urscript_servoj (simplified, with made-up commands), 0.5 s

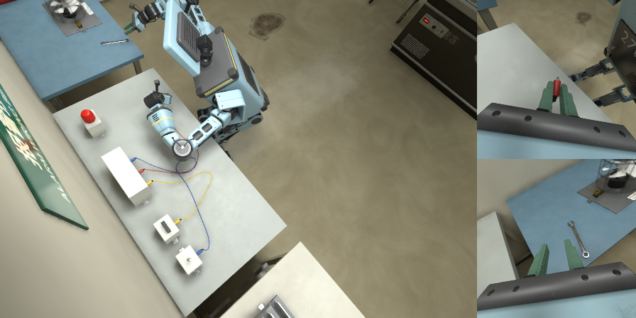R joints -8 94 63 125 -114 63 45, 547 -421 994, 82 -2 -57, -2 -100 1, 32. L joints 120 39 -77 117 -58 65 -46, 388 17 893, -34 -64 -69, -88 47 0, 14. Torso joints 267. Base. Camera 400 1043 2186, -23 -38 -90, -96 26 13
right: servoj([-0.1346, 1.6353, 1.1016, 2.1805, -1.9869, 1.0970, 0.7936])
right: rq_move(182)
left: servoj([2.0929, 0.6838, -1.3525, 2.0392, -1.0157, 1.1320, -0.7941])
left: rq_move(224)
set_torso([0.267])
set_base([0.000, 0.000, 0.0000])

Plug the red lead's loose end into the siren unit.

left: servoj([2.1366, 0.7497, -1.3839, 2.0753, -1.1717, 0.9825, -0.5091])
left: rq_move(255)
